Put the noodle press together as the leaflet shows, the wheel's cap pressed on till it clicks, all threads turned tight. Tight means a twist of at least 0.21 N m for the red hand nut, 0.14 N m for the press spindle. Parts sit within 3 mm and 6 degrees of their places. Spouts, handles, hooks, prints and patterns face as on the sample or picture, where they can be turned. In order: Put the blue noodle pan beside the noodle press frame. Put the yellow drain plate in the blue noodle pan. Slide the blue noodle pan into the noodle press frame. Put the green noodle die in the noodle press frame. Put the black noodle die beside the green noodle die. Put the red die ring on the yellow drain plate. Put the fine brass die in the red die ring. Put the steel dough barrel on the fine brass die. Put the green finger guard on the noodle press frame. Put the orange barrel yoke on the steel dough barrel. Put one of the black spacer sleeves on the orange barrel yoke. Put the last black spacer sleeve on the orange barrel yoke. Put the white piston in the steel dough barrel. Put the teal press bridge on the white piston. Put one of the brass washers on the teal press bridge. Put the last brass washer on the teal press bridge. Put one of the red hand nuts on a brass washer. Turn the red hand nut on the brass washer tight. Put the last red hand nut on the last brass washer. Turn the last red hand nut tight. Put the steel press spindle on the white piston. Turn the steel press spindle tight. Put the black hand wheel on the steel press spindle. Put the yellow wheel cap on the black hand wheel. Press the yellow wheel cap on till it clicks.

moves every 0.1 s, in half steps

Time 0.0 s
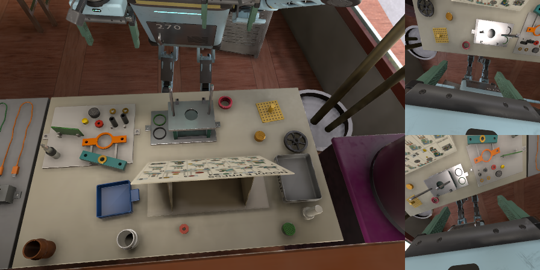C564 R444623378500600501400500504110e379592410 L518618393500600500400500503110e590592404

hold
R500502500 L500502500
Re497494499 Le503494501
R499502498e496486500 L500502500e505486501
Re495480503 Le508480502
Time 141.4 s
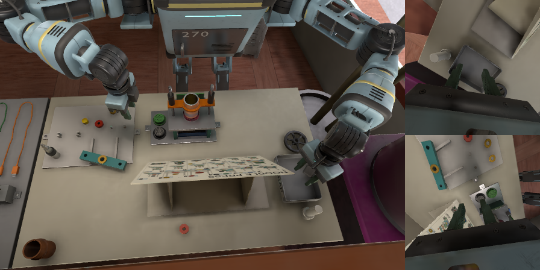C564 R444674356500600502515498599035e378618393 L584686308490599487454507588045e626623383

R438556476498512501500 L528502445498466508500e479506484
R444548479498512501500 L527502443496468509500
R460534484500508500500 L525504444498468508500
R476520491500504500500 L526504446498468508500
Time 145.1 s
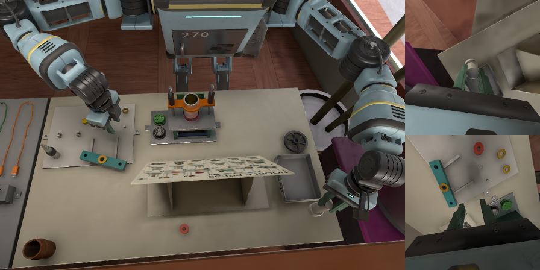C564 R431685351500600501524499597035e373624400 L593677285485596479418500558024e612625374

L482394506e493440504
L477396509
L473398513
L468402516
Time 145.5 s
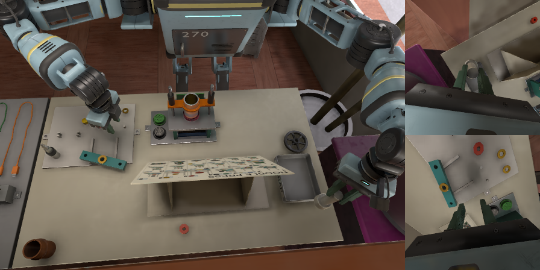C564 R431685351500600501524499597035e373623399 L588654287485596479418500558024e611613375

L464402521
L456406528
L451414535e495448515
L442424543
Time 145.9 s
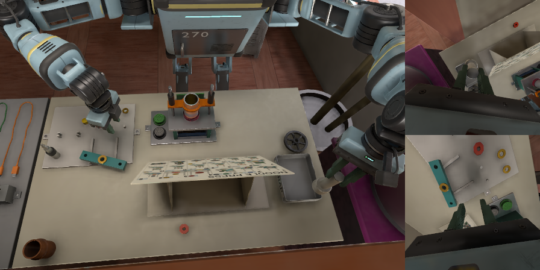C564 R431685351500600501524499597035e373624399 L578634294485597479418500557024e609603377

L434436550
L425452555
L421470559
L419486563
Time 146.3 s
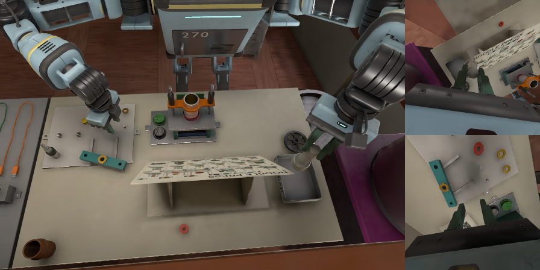C564 R431685351500600501524499597035e373624400 L561625307485597479418500557024e610596380

L415500565e502480511
L417512564e498482508
L418518566e493486504
L418526566
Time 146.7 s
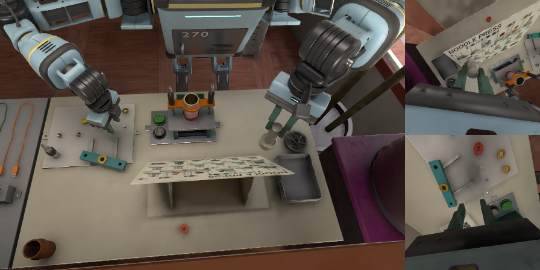C564 R431685351500600501524499597035e373624399 L543629321485597479418500557024e610592382

L420524565
L422528566
L422530566
L423530567e468486493
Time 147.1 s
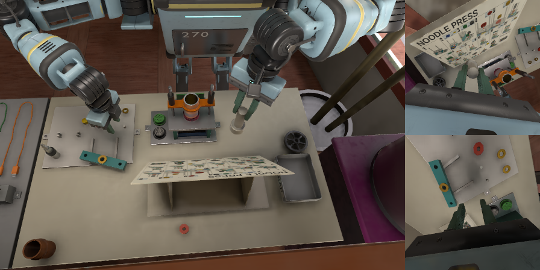C564 R431685351500600501524499597035e373624399 L525635336485597479418500557024e605591380

L426528568e462482494
L428528572e457484493
L429528573e454486492
L428524576e448484493
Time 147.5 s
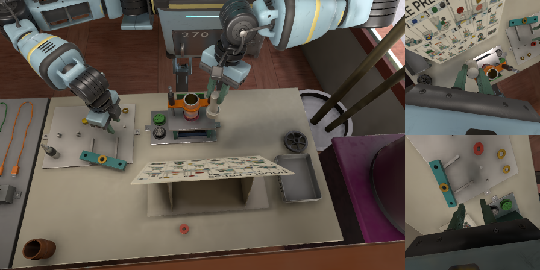C564 R431685351500600501524499597035e373624399 L509641352485597479418500557024e595587379

L433524576e446484494
L439522575e445484497
L448518570e447484501
L464516549e463490500
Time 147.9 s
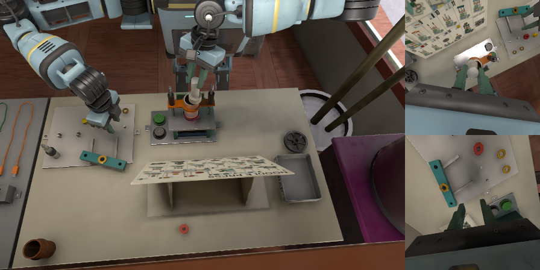C564 R431685351500600501524499597035e373623399 L496646367486597479418500557024e583583378

L479514528
L492512514
L497510506
L498506501
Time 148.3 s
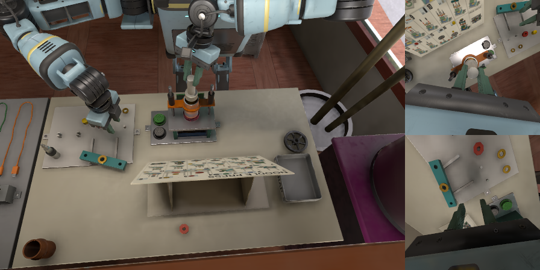C564 R431685351500600501524499597035e373623399 L494649370485597479418500557024e579583378

hold
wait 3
L502502499
L502506499
L500510500
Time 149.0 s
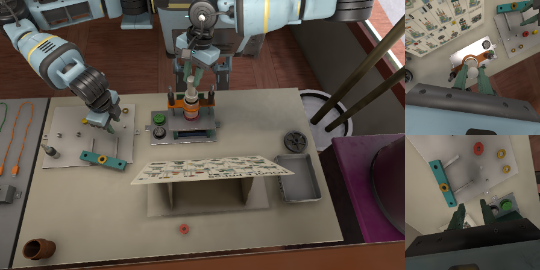C564 R431685351500600501524499597035e373623400 L494650370485597479418500557024e579584377

L500512500
L500512500
L500510500
L500510500
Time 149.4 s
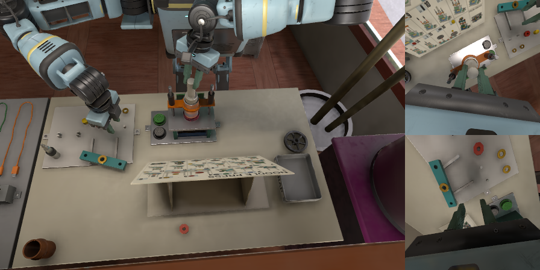C564 R431685351500600501524499597035e373623400 L494652370485597479418500557024e579585377

hold
hold
hold
L500514500
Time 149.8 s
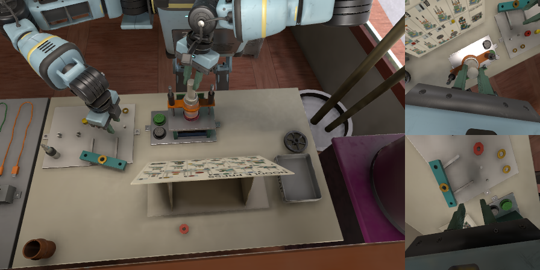C564 R431685351500600501524499597035e373623400 L494653370485597479418500557024e579585376

L500528500
L500544500
L500554500e490516490
L501556502e488516491
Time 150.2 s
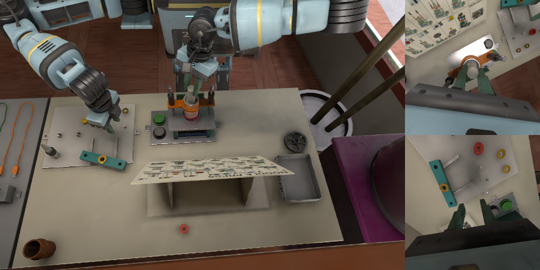C564 R431685351500600501524499597035e373623400 L494662369485597479418500557024e577588374

L500548500e492516491
R500500500 L500534500
L500520500
hold
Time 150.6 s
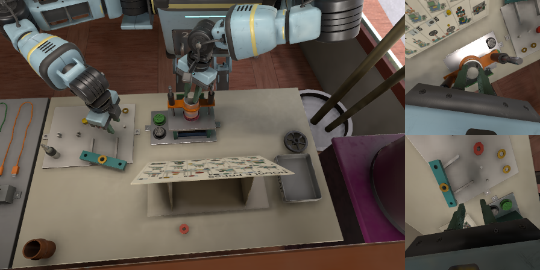C564 R431685351500600501524499597035e373623399 L494670369485597479418500557024e576591373

hold
hold
L500500500500500500515
hold
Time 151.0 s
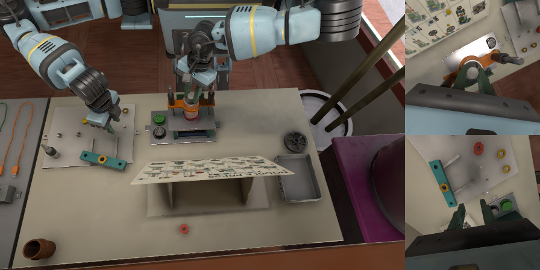C564 R431685351500600501524499597035e373623399 L494671369485597479418500557030e576592372

hold
hold
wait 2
R496506493 L500492500
R489512485 L500482500
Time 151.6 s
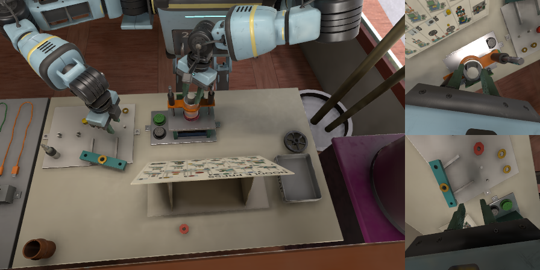C564 R431686350500600501524499597035e373624399 L494670369485597479418500557039e576591373

R480524473 L500464500
R470536460500500500513 L504452495
R463544448e509504483 L523458475502500499500
R459548441500500500515 L547472454504500495500
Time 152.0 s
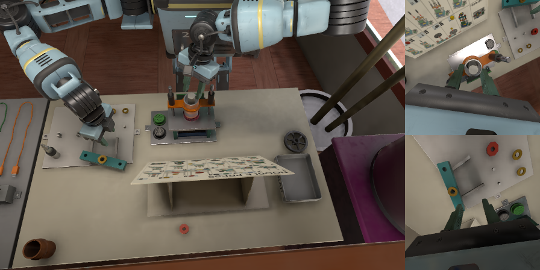C564 R425693342500600501524499597048e374625397 L496661367486597479418500557039e580589374

R463546445 L568494447508500493500
R468542454 L579514449509500495500e568522502
R478530466 L586528462509500495500e570524506
R487520482 L590536476508500493500e570526508
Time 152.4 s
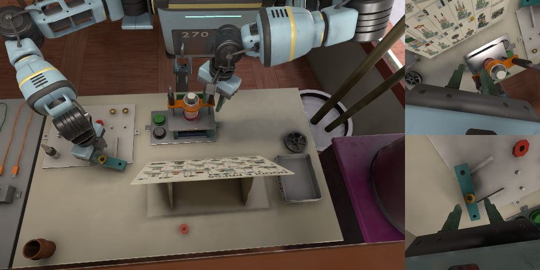C564 R418702331500600502524498597052e377627393 L513663357489598485418500558039e595593375

R494516494 L592540491508500493500e568524514
R498512497 L590542503508500493500
R499506498 L589544511508500493500
L590544515508500493500
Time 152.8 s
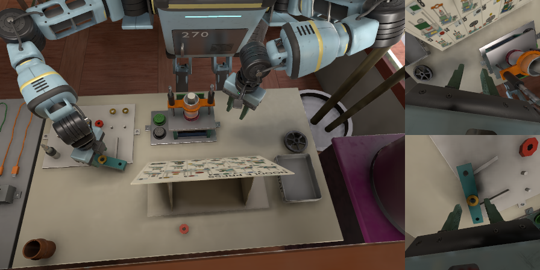C564 R417705330500600501524499597052e377628392 L533672357494599491418500558039e610599379

L590542515508500493500e566522531
L589540513508500493500e561520534
L583536507506500494500e557522534
L574530504506500494500
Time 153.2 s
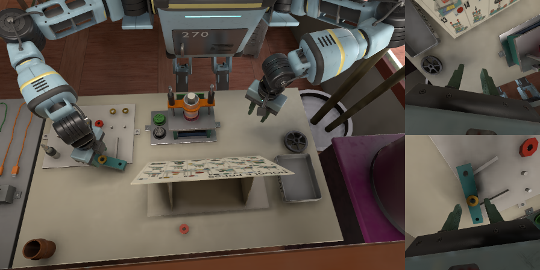C564 R417705331500600501524499597052e377628392 L553681359498600497418501558039e624605386

L552520502504500495500
L533514502
L513506499502500499500
R500500500
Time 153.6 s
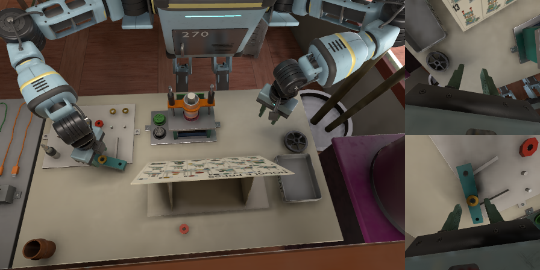C564 R417705330500600501524499597052e377628392 L561684359500600499418501558039e629607390

hold
L500500500
R500502500
R500514500
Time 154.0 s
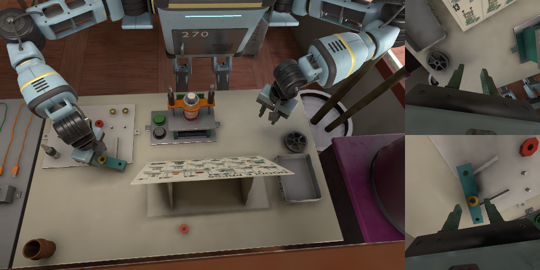C564 R417705330500600501524499597052e377628392 L561684359500600499418501558039e629607390

R500526500
R500534500
R500538500
R501536502
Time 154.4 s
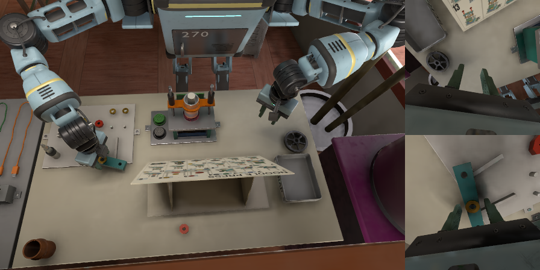C564 R417713331500600501524499597052e378631391 L561684359500600499418501558039e629607390

R500528500
R500514500
R500504500
hold
R500500500500500500460
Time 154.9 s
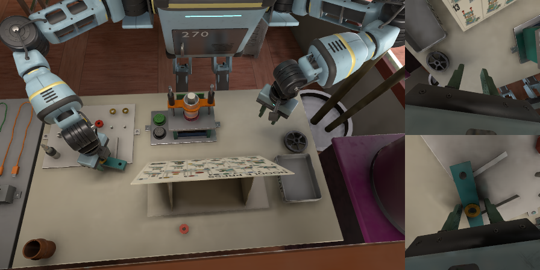C564 R417716331500600501524499597052e379632390 L561684359500600499418501558039e629607390

R500500500500500500460
R500500500500500500460
R500500500500500500463
hold
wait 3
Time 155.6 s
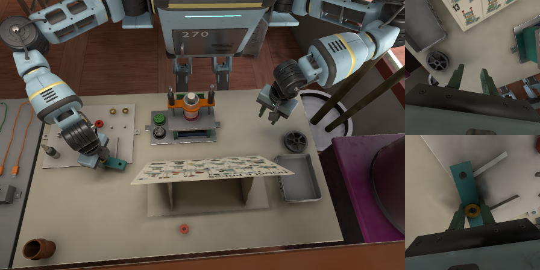C564 R417716331500600501524499597032e379632390 L561684359500600499418501558039e629607390

R500492500
R503482501
R514462501500498500500
R528446505500496500500
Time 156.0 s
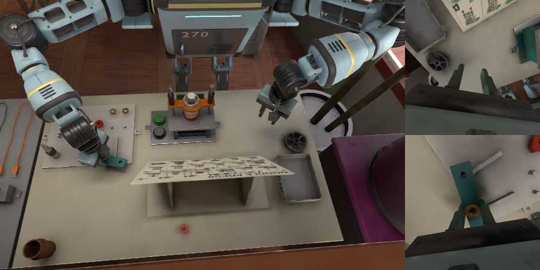C564 R419710331500600501523499597032e378631390 L561684359500600499418501558039e629607390

R548432507500494500500e505472493
R564426511500492500500e512468484
R574424515500492500500
R577426518500492500500
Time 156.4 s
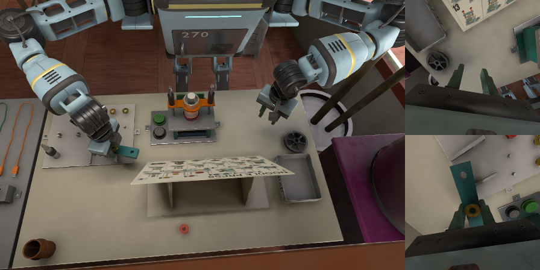C564 R433694334500600501517499599032e380625388 L561684359500600499418501558039e629608390

R577428520500492500500
R576430523500490500500
R577430525500490500500
R576430528502492499500e534458471
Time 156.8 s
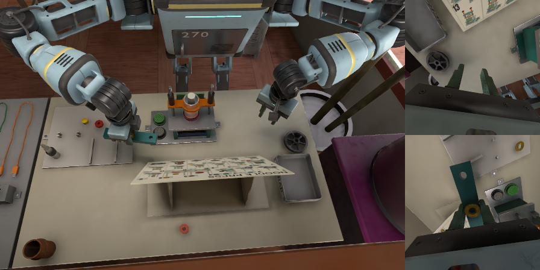C564 R450679339499600500510500599032e386619382 L561684359500600499418501558039e629608390

R575432530502492499500
R573432534500492500500
R573434539500492500500
R571434540500492500500
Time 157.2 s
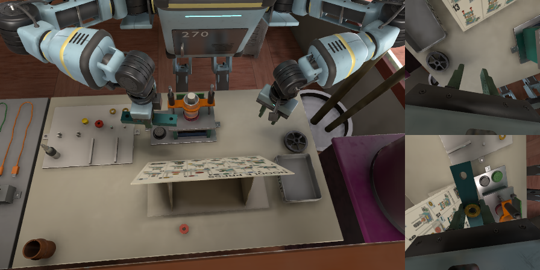C564 R466664347499600500504500600032e394610376 L561684359500600499418501558039e629607390

R573438546502490499500
R575440549502490499500e552454479
R573448555500492500500e554452482
R574458559500492500500e559458482
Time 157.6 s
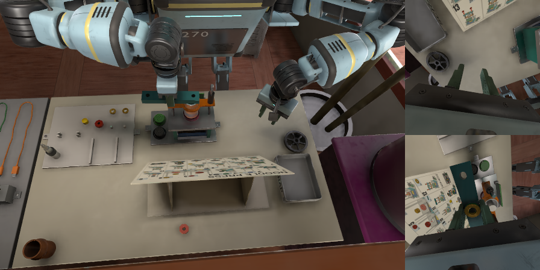C564 R482652358499600500497500600032e406600371 L561684359500600499418501558039e629607390

R568476562500492500500e557468483
R560488560500494500500e554474485
R542502545502496499500e540486489
R524508525502496499500
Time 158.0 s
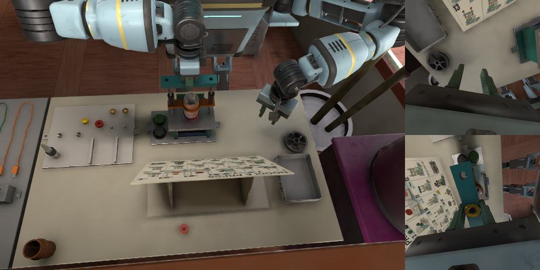C564 R494650369499600501493499600032e417594368 L561684359500600499418501558039e629607390

R510512510
R505510504
R501506502
R500502500
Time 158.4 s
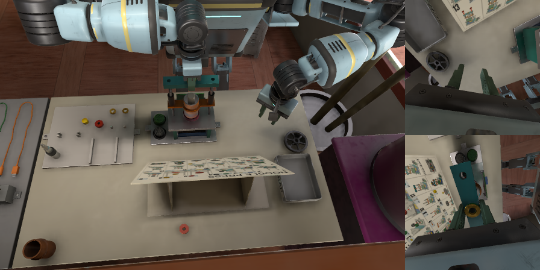C564 R495652370499600501492499600032e419595367 L561684359500600499418501558039e629608390

hold
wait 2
R500502500
R500506500
R500508500
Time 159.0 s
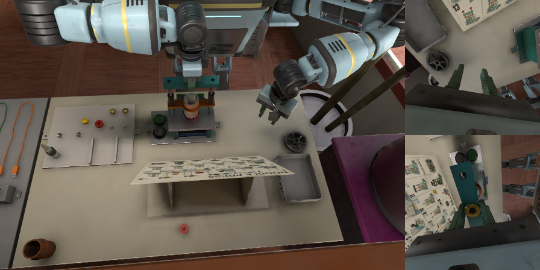C564 R495653370499600501492499600032e419596367 L561684359500600499418501558039e629608390

R501508502
R501510502
R500510500
R500510500
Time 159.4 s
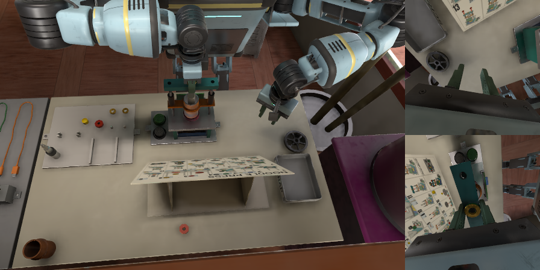C564 R495656370499600501492499600032e419597366 L561684359500600499418501558039e629608390

R500510500
R500510500
R500510500
R500510500
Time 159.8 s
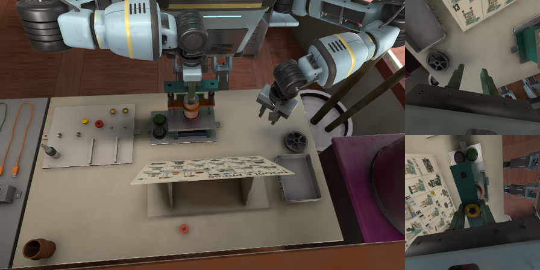C564 R495658370499600501492499600032e419598366 L561684359500600499418501558039e629608390

R500510500
R500508500
R500508500
R500510500
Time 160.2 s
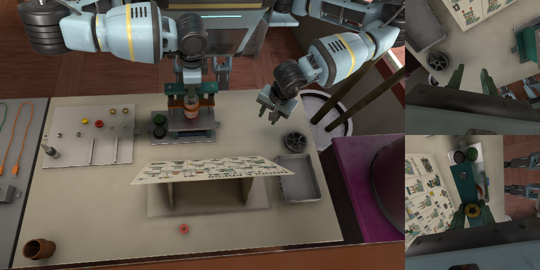C564 R495661370499600501492499600032e419599365 L561684359500600499418501558039e629608390

R500510500
R500510500
R500510500
R501510502
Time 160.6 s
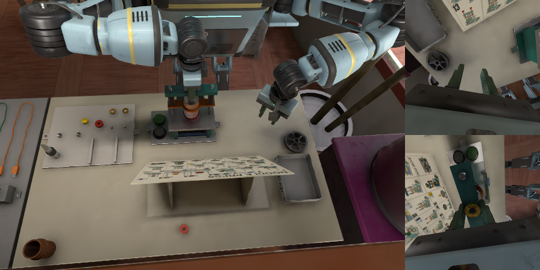C564 R495663370499600501492499600032e419601365 L561684359500600499418501558039e629608390

R500510500
R500510500
R500506500
R500502500
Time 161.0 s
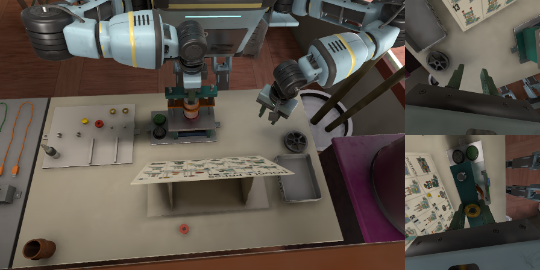C564 R495665370499600501492499600032e419602364 L561684359500600499418501558039e629608390

hold
hold
R500500500500500500514
hold
hold
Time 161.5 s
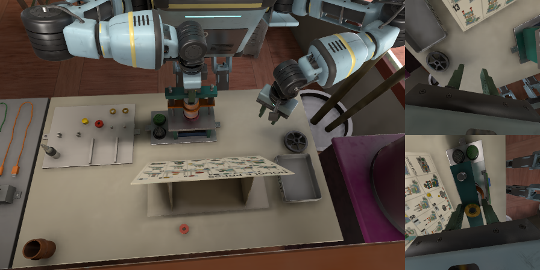C564 R495666370499600501492499600046e419602364 L561684359500600499418501558039e629608390

hold
hold
hold
R500490500
R500478500
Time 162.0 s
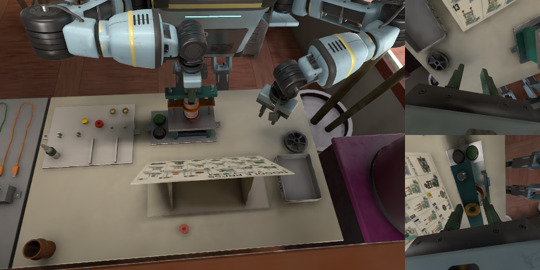C564 R495664370499600501492499600046e419602364 L561684359500600499418501558039e629608390

R500460500e497474511
R493444500
R464446498
R431460496
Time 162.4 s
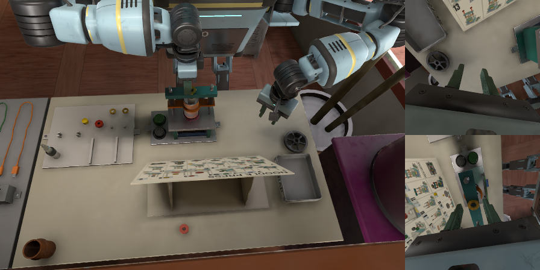C564 R490653370499600501492499600046e415597368 L561684359500600499418501558039e629607390

R408486493
R401514493e410528548
R406542494e412540548
R420558493498500501500e427550542
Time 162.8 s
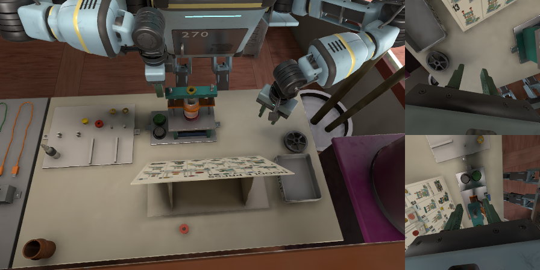C564 R469658368500600501492499600046e395603378 L561684359500600499418501558039e629608390

R437570495e443552533
R454572497e463542524
R474556499
R486534499
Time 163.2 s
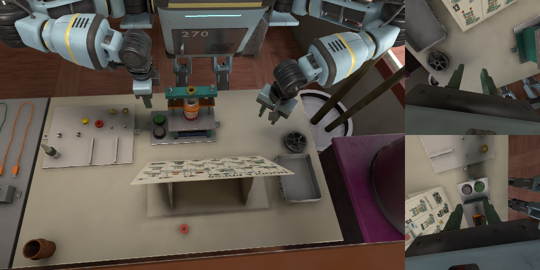C564 R460672368499600501492499600046e386612383 L561684359500600499418501558039e629607390

R493516500
hold
hold
hold
B496500500
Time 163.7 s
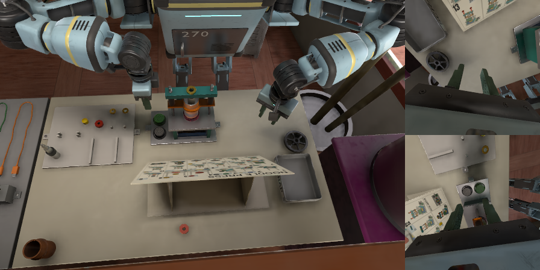C564 R460673368499600500492499600046e385613384 L561684359500600499418501558039e629607390

B484499501
B472499502
B468499503
B476499502
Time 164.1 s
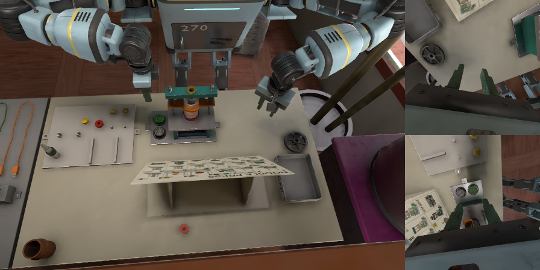C564 R459673378499600500492500600046e385613393 L560684370500600499418501557039e629607400

hold
hold
hold
hold
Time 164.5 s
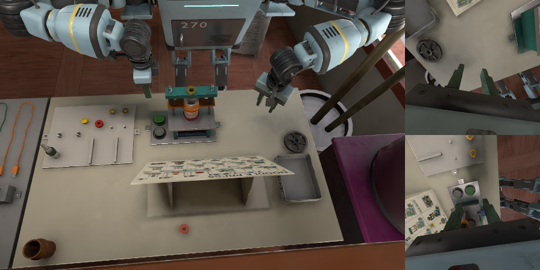C564 R459673379499600501492499600046e384613395 L560685371500600499418501557039e628607403

hold
hold
R501502497
hold
